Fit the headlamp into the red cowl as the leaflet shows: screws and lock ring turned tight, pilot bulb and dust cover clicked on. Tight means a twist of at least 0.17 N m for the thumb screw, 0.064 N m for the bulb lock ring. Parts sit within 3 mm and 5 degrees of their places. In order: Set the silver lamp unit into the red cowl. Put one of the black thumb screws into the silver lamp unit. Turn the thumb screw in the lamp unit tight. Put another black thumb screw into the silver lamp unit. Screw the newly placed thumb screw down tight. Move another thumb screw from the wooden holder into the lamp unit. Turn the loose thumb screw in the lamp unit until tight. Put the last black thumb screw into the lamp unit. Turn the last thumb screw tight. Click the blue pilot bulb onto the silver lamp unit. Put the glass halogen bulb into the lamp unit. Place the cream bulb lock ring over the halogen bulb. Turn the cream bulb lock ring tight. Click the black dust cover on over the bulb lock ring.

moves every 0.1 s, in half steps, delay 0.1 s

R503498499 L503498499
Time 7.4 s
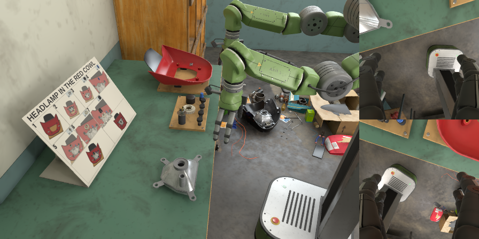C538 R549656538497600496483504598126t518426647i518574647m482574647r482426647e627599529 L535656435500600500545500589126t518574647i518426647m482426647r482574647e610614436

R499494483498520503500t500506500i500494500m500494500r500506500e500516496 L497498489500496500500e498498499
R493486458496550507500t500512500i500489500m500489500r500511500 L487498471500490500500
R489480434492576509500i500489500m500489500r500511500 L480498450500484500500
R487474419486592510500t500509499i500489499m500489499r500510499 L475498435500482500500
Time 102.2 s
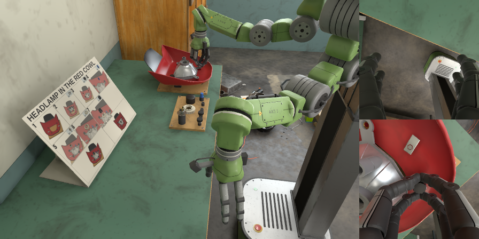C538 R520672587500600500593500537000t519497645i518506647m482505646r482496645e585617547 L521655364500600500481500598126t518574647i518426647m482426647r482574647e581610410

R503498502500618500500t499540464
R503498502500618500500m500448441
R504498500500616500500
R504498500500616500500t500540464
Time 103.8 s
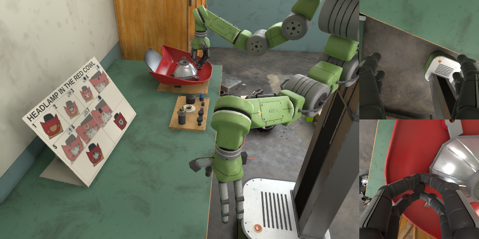C538 R520672587499600501402499481000t518498644i518506647m482505646r482496645e584629548 L521655364500600500481500598126t518574647i518426647m482426647r482574647e581610410

R500500496498618499500
R500500496497618501500
R499500497499616502500
R499498497499608502500t500539465i500446439m500448442r500550444
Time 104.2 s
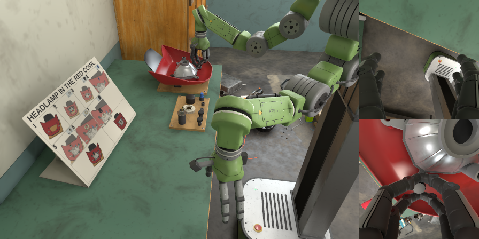C538 R520672587499600500421499561000t518498644i518506647m482505646r482496645e584630548 L522655364500600500481500598126t518574647i518426647m482426647r482574647e581610410

R500498496500570500500t500530476i500454457m500456460r500542462
R500500496498528499500t500508494i500480487m500482488r500516489
Rt500490502i500506499m500507500r500492501
Rt500489502i500510500m500510501r500489502
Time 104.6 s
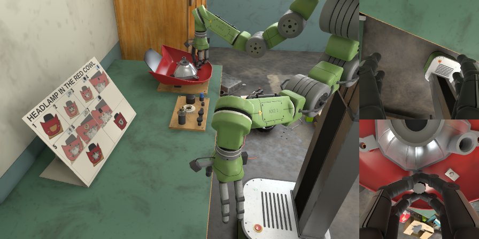C538 R520672587500600500452500588000t519495645i518505646m482505645r482495645e583631548 L522655364500600500481500598126t518574647i518426647m482426647r482574647e581610410

hold
R499498497m500508502r500493502
hold
R502498501500492500500r500499500
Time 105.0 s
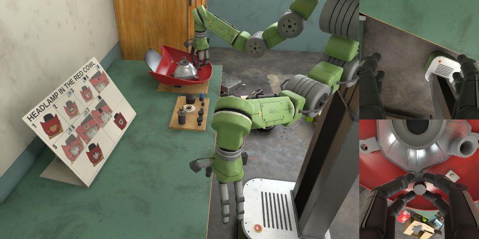C538 R519672586500600500452500588013t519486647i518515646m482515647r482486647e583631548 L521655364500600500481500598126t518574647i518426647m482426647r482574647e581610410

R506500501500450500500m500500499
R508500503500404500500m500499500
R506500501502380501500
R502498501502376501500
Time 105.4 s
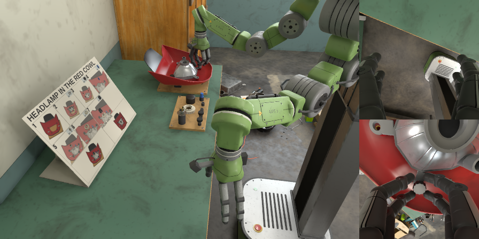C538 R520672587500600500419500558014t519485647i518515646m482515647r482485647e583631548 L521655364500600500481500598126t518574647i518426647m482426647r482574647e581610410

R501498498500374500500
R503498499500374500500
R502498501500374500500
R502500501500374500500
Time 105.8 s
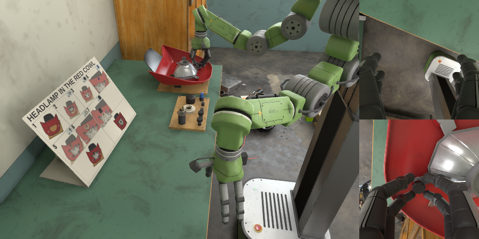C538 R520672587499600500404499473014t519485647i518515646m482515647r482485647e584629548 L521655364500600500481500598126t518574647i518426647m482426647r482574647e581610410

R502500501500374500500
R503500499500374500500
R503498499502374501500
R503498499502376501500
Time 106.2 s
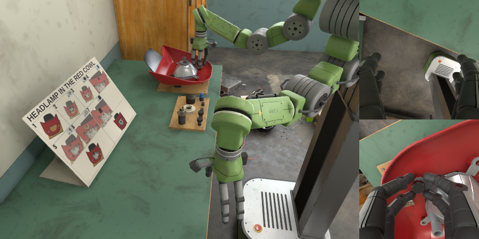C538 R520673587500600500461499408014t519485647i518515646m482515647r482485647e584627548 L521655364500600500481500598126t518574647i518426647m482426647r482574647e581610410

R503498499502376501500
R502498501501374498500
R502500501501374498500
R501498498500374500500
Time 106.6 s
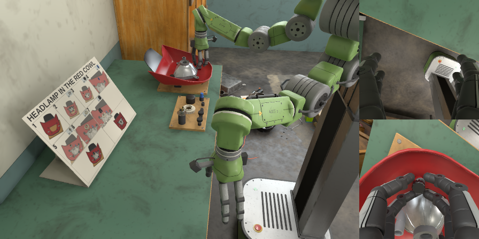C538 R520672587500600500548500412014t519485647i518515646m482515647r482485647e585625547 L522655364500600500481500598126t518574647i518426647m482426647r482574647e581610410

R503498499500374500500
R503500499502374501500
R502498501502374501500
R503500499500374500500
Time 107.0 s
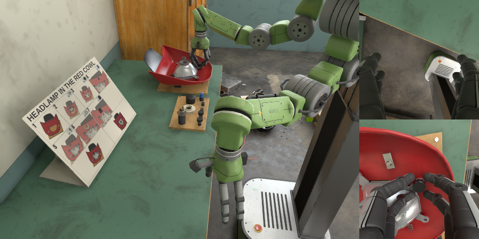C538 R520673587500600500598500483014t519485647i518515646m482515647r482485647e585622547 L521655364500600500481500598126t518574647i518426647m482426647r482574647e581610410

R502498501500376500500
R502500501500374500500
R503498499500374500500
R503498499500374500500t500503500i500498500m500497500r500503500
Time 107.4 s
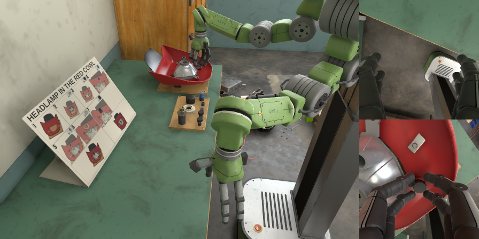C538 R520673587500600500575500566014t519485647i518515646m482515647r482485647e586619547 L521655364500600500481500598126t518574647i518426647m482426647r482574647e581610410

R503498499500376500500t500505500i500495500m500494500r500505500
R502500501500384500500t500505500r500505500
R502498501500424500500t500505500i500495500m500494500r500505500
Rt500505500i500495500m500494500r500505500e503480499
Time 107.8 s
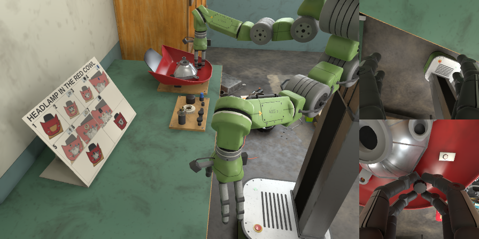C538 R520673587500600500501500600005t519490647i518511646m482510647r482489647e586615547 L522655364500600500481500598126t518574647i518426647m482426647r482574647e581610410

Rt500505500i500495500m500494500r500505500
R503500499499500502500i500495500m500496499r500505500
Rt500508496i500489495m500487494r500512495
Rt500521488i500471483m500469481r500530482
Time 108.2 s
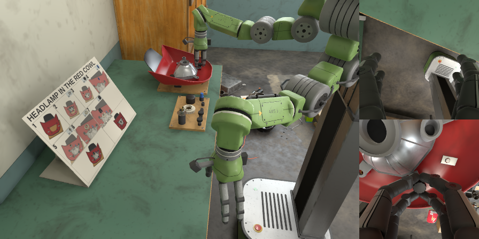C538 R520672587499600500495500600000t519494647i518508647m482507648r482493647e586614547 L521655364500600500481500598126t518574647i518426647m482426647r482574647e581610410

R500500500500508500500t500524485i500467478m500465476r500534477
R499498502500546500500t500527482i500462472m500460470r500538471e494498501
R497498501500588500500t500531478i500457465m500456463r500543464
R499498502500612500500t500534474i500454459m500453457r500546458
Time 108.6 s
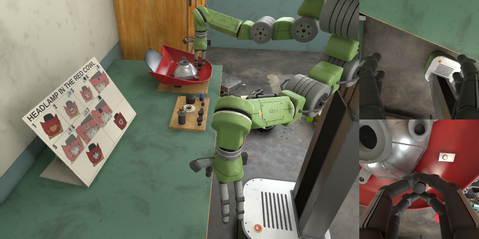C538 R520673587500600500516500599000t519497646i518506646m482505647r482495646e586614547 L522655364500600500481500598126t518574647i518426647m482426647r482574647e581610410

R499498502500618500500t499537470i500451452m500450449r500549451
R501498503500618500500t499539464i500448444m500447441r500551443
R501498503500618500500t499540463i500447441m500447438r500552440
R503498502500618500500t500540463
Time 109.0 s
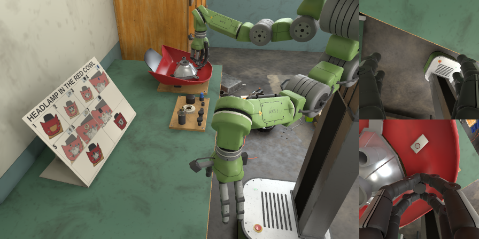C538 R520673587500600500584500555000t518498645i518506646m482505646r482496646e585617547 L522655364500600500481500598126t518574647i518426647m482426647r482574647e581610410

R503496502502618501500
R503496502502618501500
R504498500500616500500
R504498500499616502500
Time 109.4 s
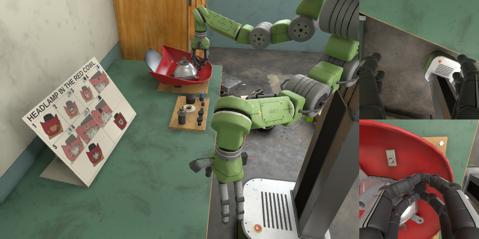C538 R520673587500600500597500474000t519498644i518507646m482505646r482496645e586620547 L521655364500600500481500598126t518574647i518426647m482426647r482574647e581610410

R504498500499616502500
R504498500500618500500
R504500500498618499500
R504500500498618499500
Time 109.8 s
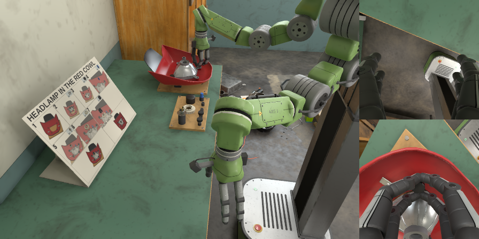C538 R520672587499600500546501411000t519498644i518507646m482505646r482496645e586623547 L521655364500600500481500598126t518574647i518426647m482426647r482574647e581610410

R504500500500618500500
R504500498500616500500
R504500498499616502500
R506500499497618501500
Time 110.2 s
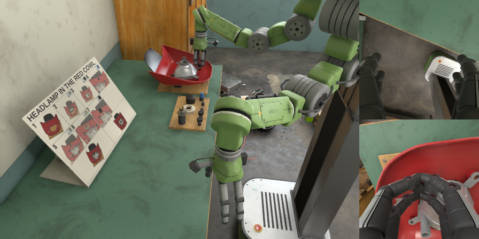C538 R520672586499600501465500406000t519498644i518507646m482505646r482496645e585626547 L521656364500600500481500598126t518574647i518426647m482426647r482574647e581610410

R506500499498618499500
R504500498498616499500
R503500495500616500500r500551441
R503500495499618502500
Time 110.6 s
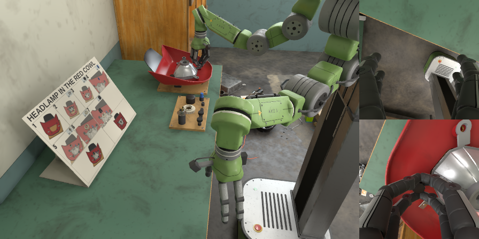C538 R520672587499600500407500463000t519499644i518507646m482505646r482496645e584628548 L521655364500600500481500598126t518574647i518426647m482426647r482574647e581610410

R503500495497618501500
R502500497497618501500
R500500496498616499500
R500500496498616499500
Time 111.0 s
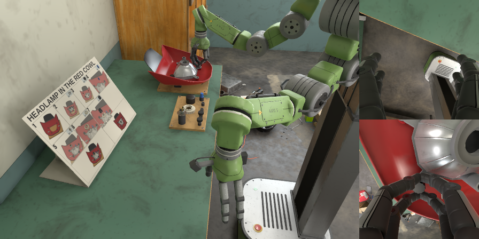C538 R520672587499600500411499545000t519499644i518507646m482505646r482497645e584630548 L522655364500600500481500598126t518574647i518426647m482426647r482574647e581610410

R500500496499610502500t500538465i500447442m500447440r500551443
R500500496499572502500t500529477i500455460m500455459r500543461
Rt500507494i500480488m500482488r500516489
Rt499489502i500505500m500507500r500492501
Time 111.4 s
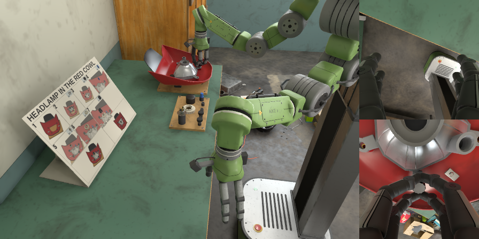C538 R520672587499600500454499589000t519498644i518506646m482505646r482496645e584631548 L522655364500600500481500598126t518574647i518426647m482426647r482574647e581610410

Rt499488502i500509501m500510500r500489501
Rm500509501
Rt500495501m500507501r500492501
Rm500504501
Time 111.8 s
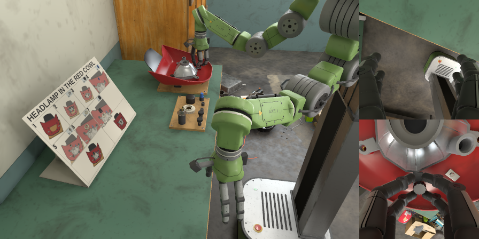C538 R519673586499600500454500589011t518486646i518513646m482514646r482487646e583631548 L522655364500600500481500598126t518574647i518426647m482426647r482574647e581610410

R503500499500492500500r500499500
R506500501500450500500m500500501
R505498503500404500500m500499500
R505498503500380500500
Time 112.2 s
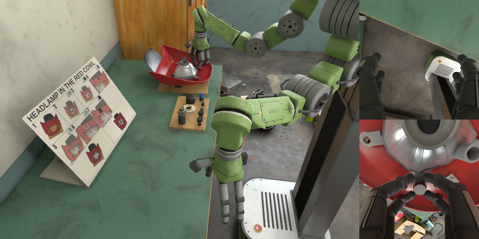C538 R520673586499600500435499576013t518485646i518515647m482516647r482485646e584631548 L521655364500600500481500598126t518574647i518426647m482426647r482574647e581610410

R503498499500376500500
R503500499500376500500
R502498501502374501500
R503500499502374501500
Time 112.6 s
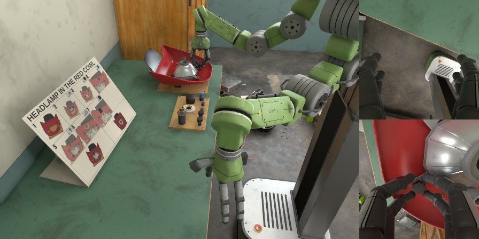C538 R520673587500600500400500497014t518485646i518515647m482515647r482485646e584630548 L521655364500600500481500598126t518574647i518426647m482426647r482574647e581610410

R503498499501374498500
R503498499501374498500
R502498501500374500500
R502500501500374500500
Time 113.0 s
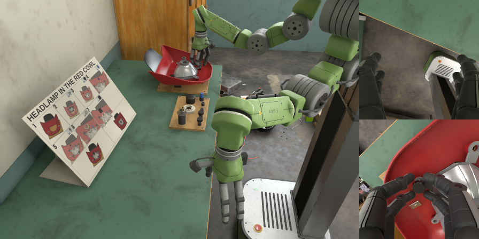C538 R520673587500600500440500420014t518485646i518515647m482515647r482485646e584628548 L521655364500600500481500598126t518574647i518426647m482426647r482574647e581610410

R502498501502376501500
R503498499502374501500
R501498498500374500500
R502498501500374500500
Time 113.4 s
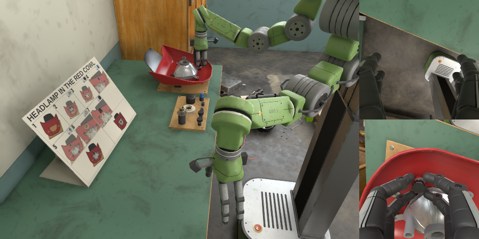C538 R520672587499600500525500403014t518485646i518515647m482515647r482485646e585626547 L521655364500600500481500598126t518574647i518426647m482426647r482574647e581610410

R502500501500376500500
R502500501502376501500
R503500499502374501500
R503498499500374500500
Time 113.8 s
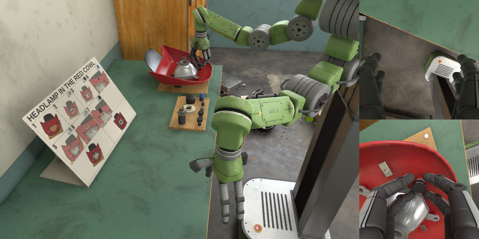C538 R520673587499600500591501459014t518485646i518515647m482515647r482485646e585623547 L521655364500600500481500598126t518574647i518426647m482426647r482574647e581610410

R503498499500374500500
R500498500500374500500
R502498501502374501500
R503498499502376501500
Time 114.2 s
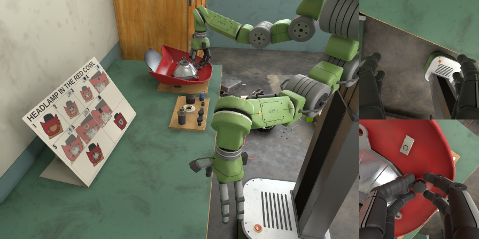C538 R520673587500600500589500546014t518485646i518515647m482515647r482485646e585620547 L522655364500600500481500598126t518574647i518426647m482426647r482574647e581610410

R503498499500376500500t500503500i500497500m500497500r500502500
R502498501500374500500t500505500i500495500m500494500r500504500
R502500501500382500500i500495500
R503500499500424500500t500505500i500495500m500494500r500504500
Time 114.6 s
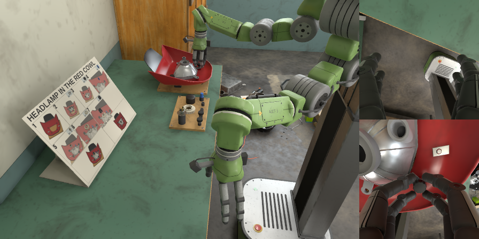C538 R520673587500600500520500598007t518489647i518512647m482512647r482487646e586616547 L521655364500600500481500598126t518574647i518426647m482426647r482574647e581610410

R503498499500470500500t500505500i500495500m500494500r500504500
Rt500505500i500495500m500494500r500504500
Rt500504500i500495499r500504500
R502498501500508500500i500496499r500504500
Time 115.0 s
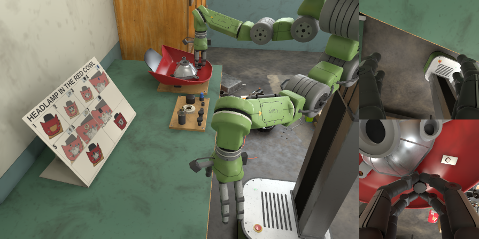C538 R520673587500600500497500600000t518494647i518508647m482506647r482491646e586615547 L521655364500600500481500598126t518574647i518426647m482426647r482574647e581610410

R499500502500550500500t500502499m500496498r500501499e497490501 Le498502499
R497500501499594502500t500519490i500472485m500473484r500525486
R499498502499618502500t500533477i500455464m500455463r500542466
R501498503500622500500t500543461i500446438m500446437r500552443
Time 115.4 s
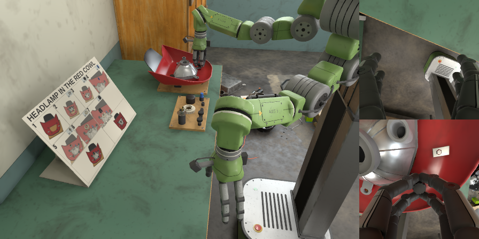C538 R520673587500600500540500592000t518495647i518505647m482505647r482494645e586614547 L522655364500600500481500598126t518574647i518426647m482426647r482574647e581610410

R501498503500624500500t500542461i500447438m500447437r500551443
R502498501500624500500r500550444
R503496502500624500500r500549446
R503496502500624500500m500447438
